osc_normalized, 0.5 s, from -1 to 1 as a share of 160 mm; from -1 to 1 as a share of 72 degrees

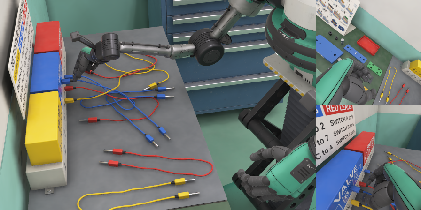R 584 -435 129, 54 -16 -83, -27 -96 0, 11, tips 15 28 124, 15 66 125, 6 44 74, -10 39 65, -22 40 58. L 422 304 318, 14 -81 -57, -81 -42 40, 25, tips 15 -26 124, 21 -67 126, 4 -67 125, -12 -68 122, -27 -69 109. Base. Camera 804 769 939, -30 -72 -62, -91 41 -3

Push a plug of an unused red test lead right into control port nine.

[-0.430, -0.464, 0.104, 0.003, 0.003, 0.107, 0.72, 0.000, 0.000, 0.000, 0.004, -0.006, 0.002, 0.000, 0.000, 0.000, 0.000, 0.000, 0.000, -0.002, -0.006, 0.004, 0.000, 0.000, 0.000, 0.000, 0.000, 0.000, 0.47, 0.000, 0.000, 0.000, 0.000, 0.000, 0.000, 0.000, 0.000, 0.000, 0.000, 0.000, 0.000, 0.000, 0.000, 0.000, -0.003, 0.001, 0.000]
